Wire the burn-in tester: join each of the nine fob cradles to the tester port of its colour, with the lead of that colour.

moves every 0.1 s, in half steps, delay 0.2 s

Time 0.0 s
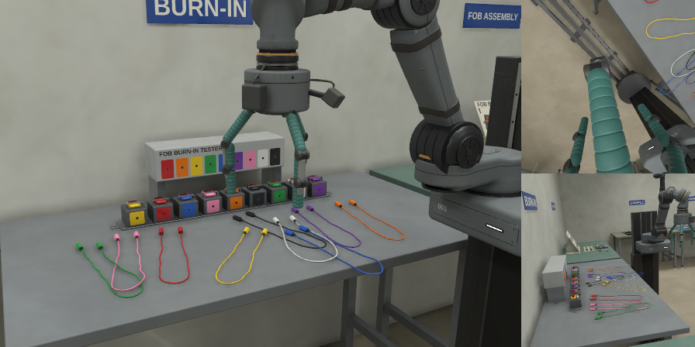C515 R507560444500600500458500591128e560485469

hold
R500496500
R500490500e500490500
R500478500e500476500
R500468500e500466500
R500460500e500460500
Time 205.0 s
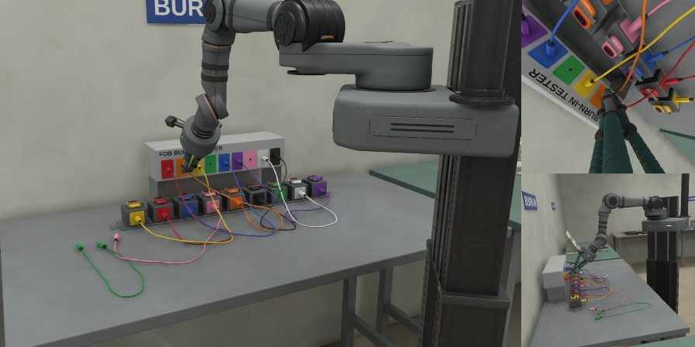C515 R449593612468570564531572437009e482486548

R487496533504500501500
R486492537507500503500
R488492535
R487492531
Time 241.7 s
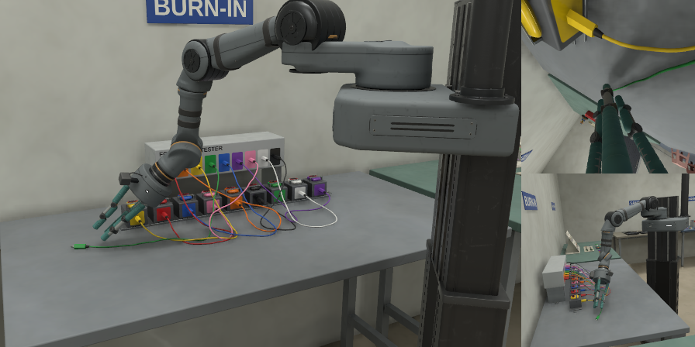C515 R403619553428570496570572503028e471513541

R466514479502504500500
R464516482502504500496
R469518487
R477518494
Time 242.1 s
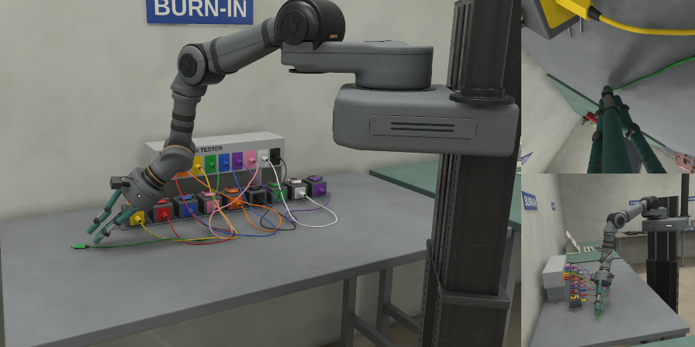C515 R398621550428570498570572502019e469515537

R486516498
R494512499
R498510500
R500508500500500502483
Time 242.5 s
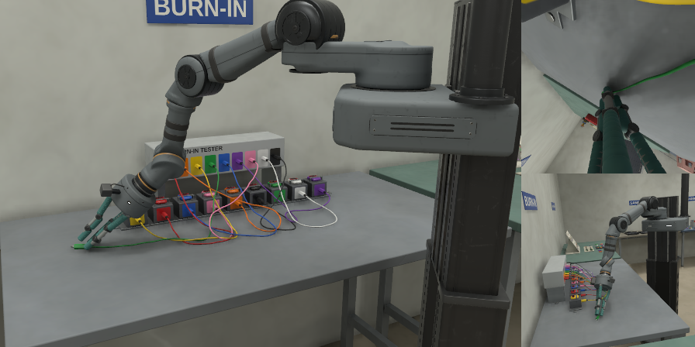C515 R393625549428570499570572502017e468521533

R500510500
R500512500
R498510500
hold
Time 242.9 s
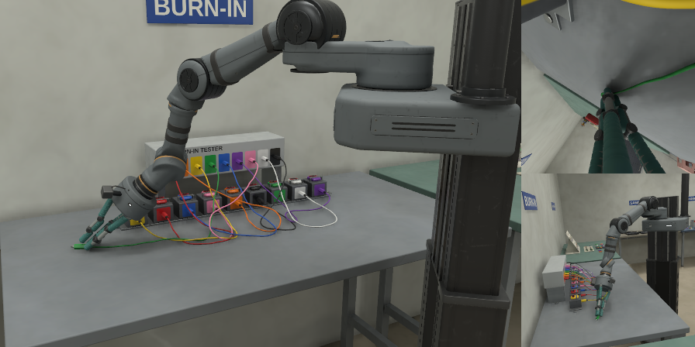C515 R393625549428569499569572502010e469523533

hold
hold
hold
hold
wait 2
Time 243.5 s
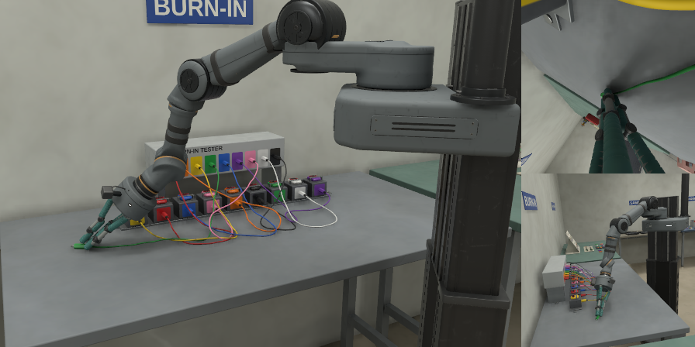C515 R393625549427569499569573502009e469523533

hold
R517498503500502498500
R540486507500504498500
R567466511500506498500
R586452514500510500500
R594448518500514500500
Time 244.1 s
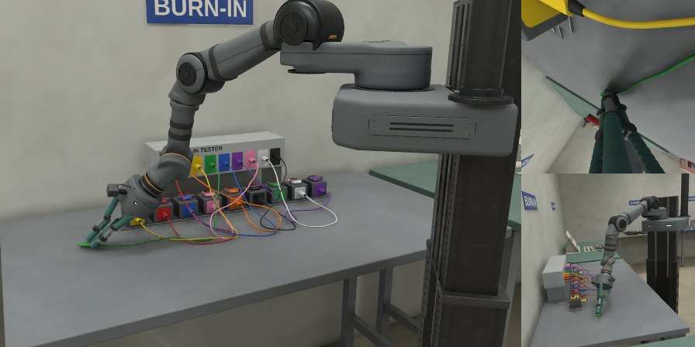C515 R399624550428569500569572500009e469519535

R596448518500516500500
R596450518498518500500
R597452522498520500500
R598458528500522500500
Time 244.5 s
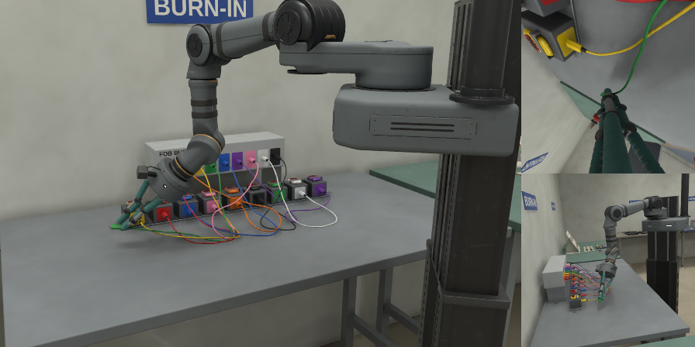C515 R419613553429570509569572493009e473504542

R601466533500522500500
R600478540500522500500e580484539
R600488548500524500500
R598494552500526500500
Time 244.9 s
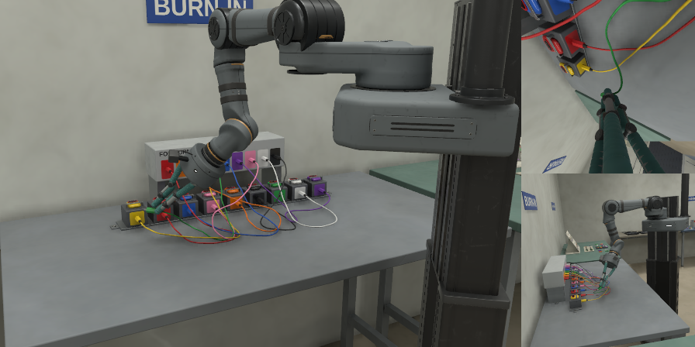C515 R438605558431570518568572483009e485496550

R599500554500528500500
R597500556500526500500
R597500554500526500500
R597500554500526500500
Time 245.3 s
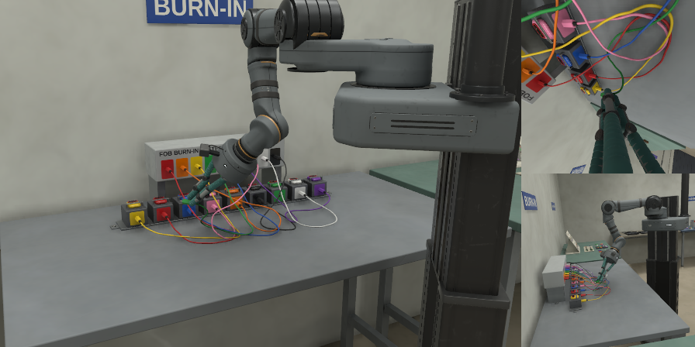C515 R462604569436569533562572469009e502495558

R599502554500528500500
R597502556500526500500
R597500556500526500500
R597500554500526500500
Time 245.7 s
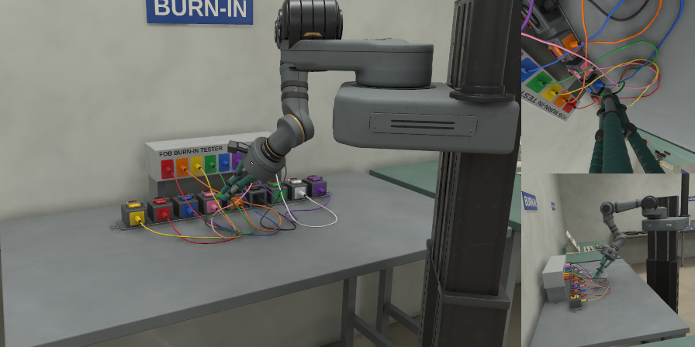C515 R483604581443569545555572457009e522497566

R597500554500524500500
R597502554500524500500
R599502556500522498500
R597502554500520498500
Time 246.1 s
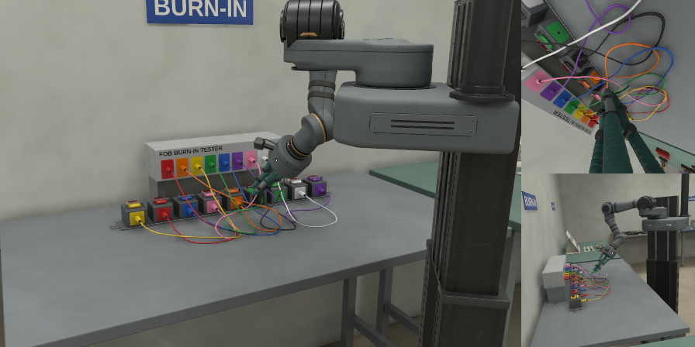C515 R504604593452569554546572448009e541497570

R593504555500520500500
R575516560500518500500
R554532564500514500500
R519552566500512498500
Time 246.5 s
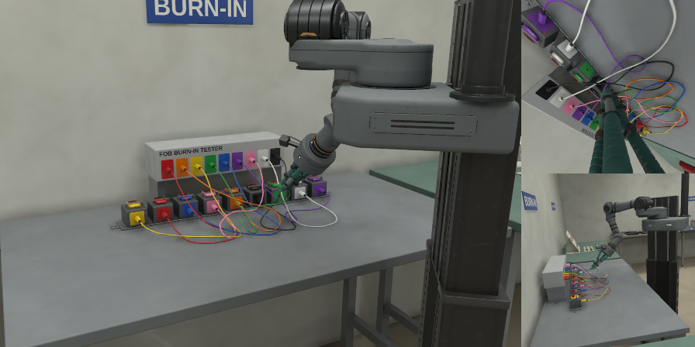C515 R524605604461569561537572442009e556496571

R492562562500512498500
R480556548
R481540532
R491520516
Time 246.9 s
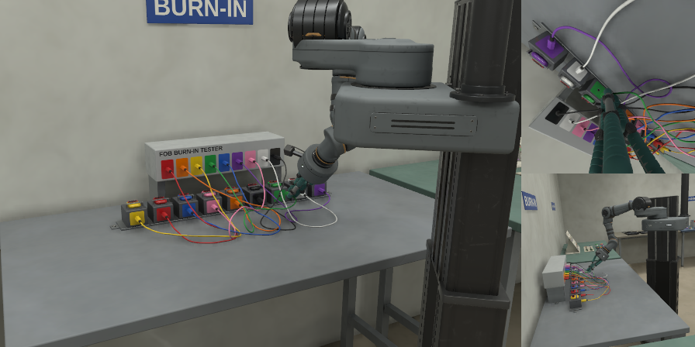C515 R527616618466569563533572439009e555504575

hold
hold
hold
hold
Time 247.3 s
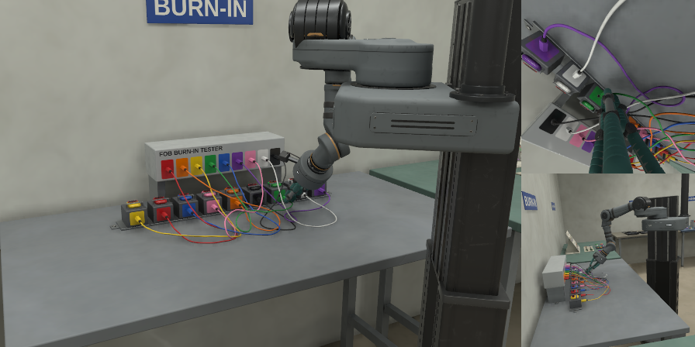C515 R526620621467569564533572439009e550510575

hold
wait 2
R497500505
R491500510500502500500
R490500514
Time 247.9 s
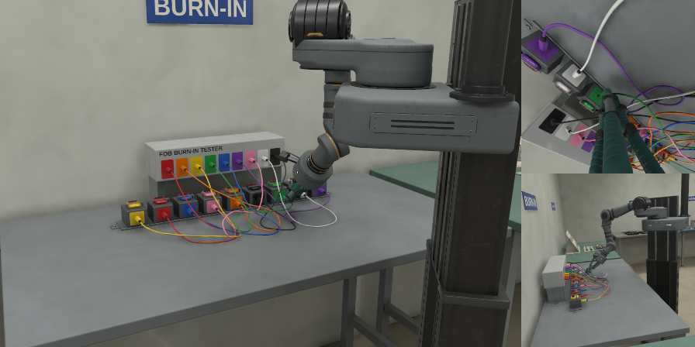C515 R526619621467570564533572439009e550509575

R493500515
R493500515
R494500513502498500500
R493500515
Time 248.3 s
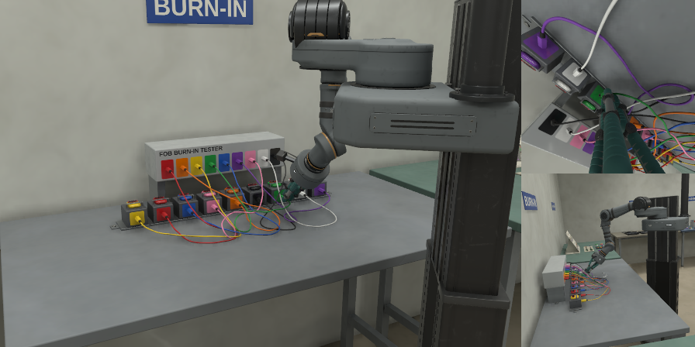C515 R524619624467570564532572438009e548509576

R491500520
R490498522504498499500
R488496524
R490496522
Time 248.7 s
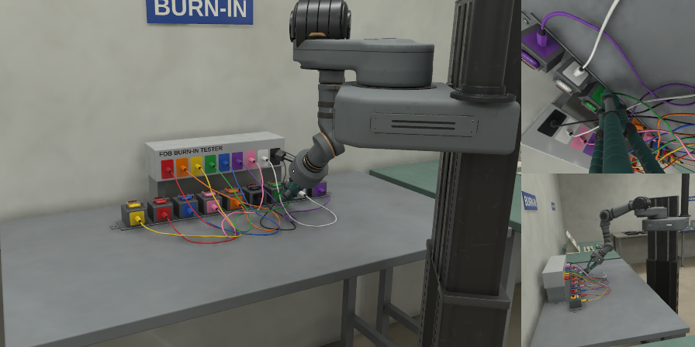C515 R523620625467570564533572438009e546510577

hold
R494498511504498501500
R498498502502500502500
R500500500
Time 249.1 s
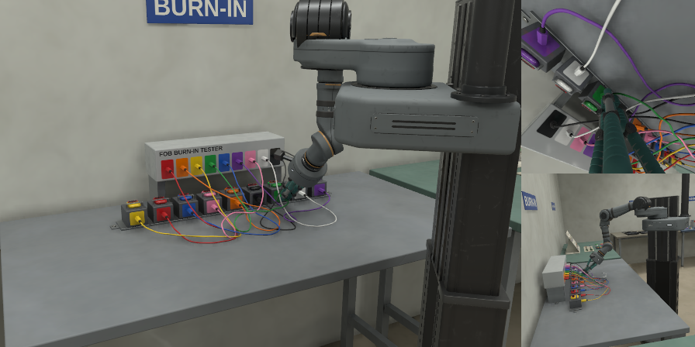C515 R523620626468570563533571438009e545509577

hold
hold
hold
hold
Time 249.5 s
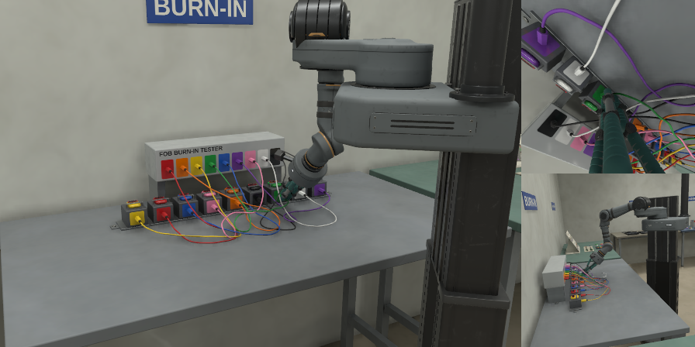C515 R523620626467570564533572438009e546510577

hold
R500498498500500500519
hold
R501498496
R503496493
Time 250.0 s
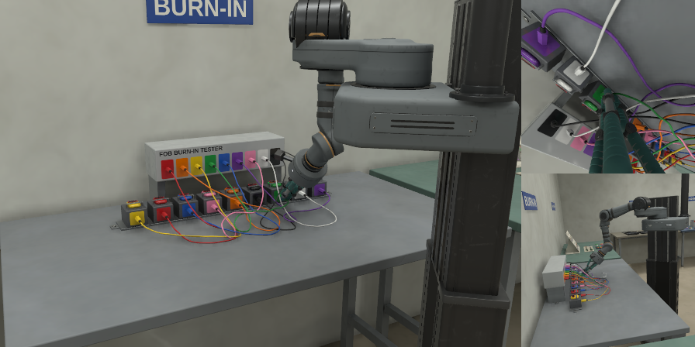C515 R523619626467570564533572439010e546509577

R508484486
R514468475
R520444462
R523424456
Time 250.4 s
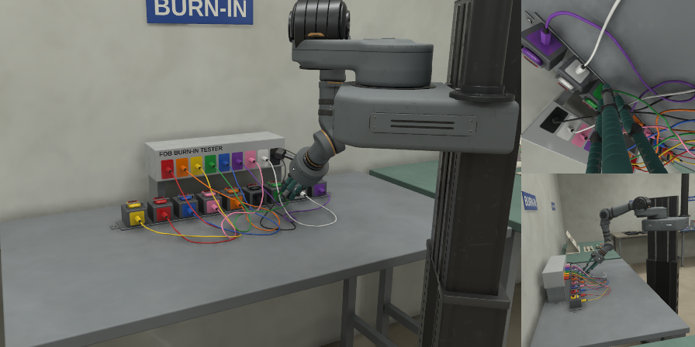C515 R523618624467570564533572439028e547508576

R525412455
R522408460
R518406464500500502500
R519404466500500502540
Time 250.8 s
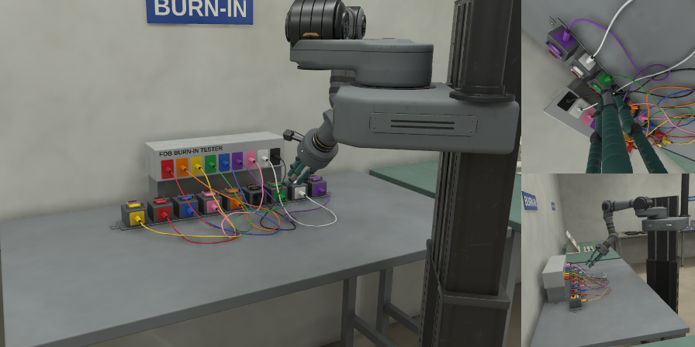C515 R528603615468570564533572438028e554493573

R517406467500500502540
R517412469500500500540
R514430475500500500540
R507452485500498502540e509448470
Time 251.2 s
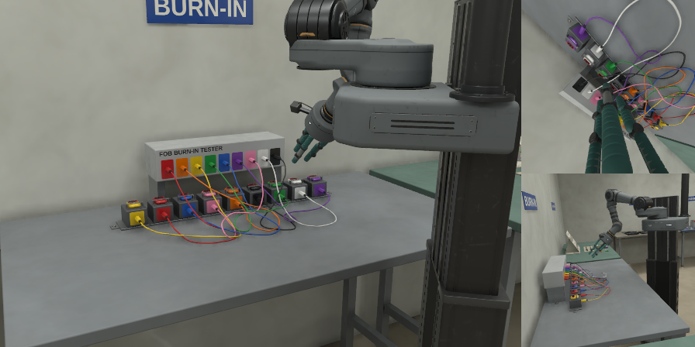C515 R533580607468569564532572438035e559473567

R503476493500498502540
R502494500500500500540
R500500500500500500540
R500500502500500500540
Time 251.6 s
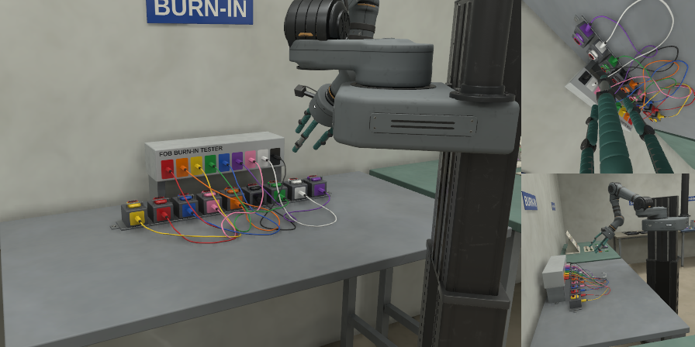C515 R534571603467569564532572439070e561462561

R500500500500500500540
R500500500500500500536
hold
hold
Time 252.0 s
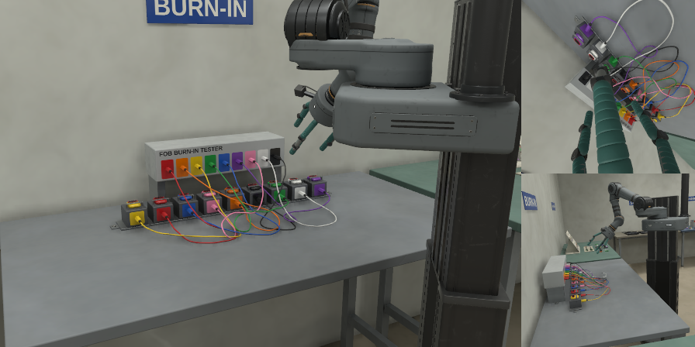C515 R534572603467570564532572438106e560462561

hold
hold
hold
hold
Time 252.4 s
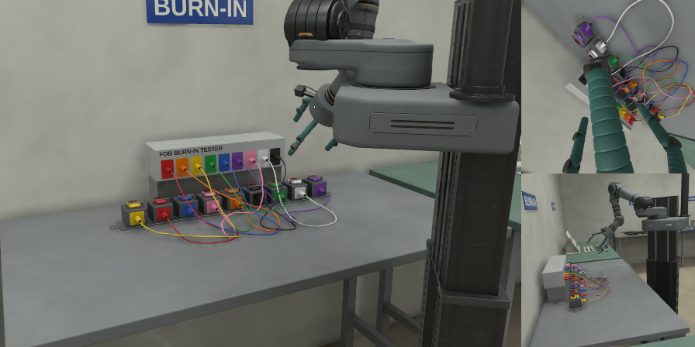C515 R534572603467570564532572438128e560462561

hold
hold
hold
hold
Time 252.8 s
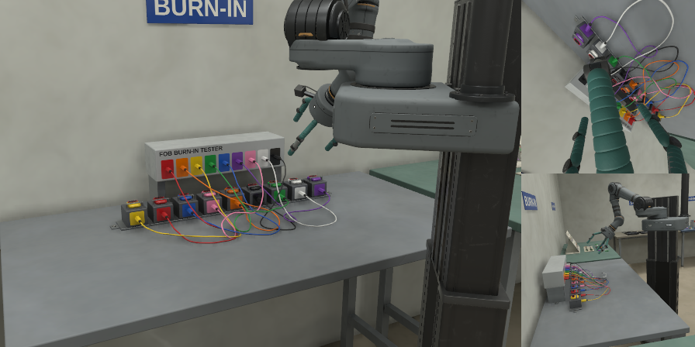C515 R534572603467569564532572438128e560462561

hold
hold
hold
hold
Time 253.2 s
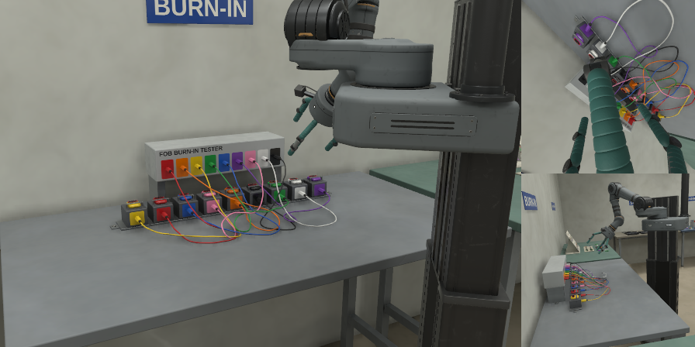C515 R534572603467569564532572438128e560462561

done
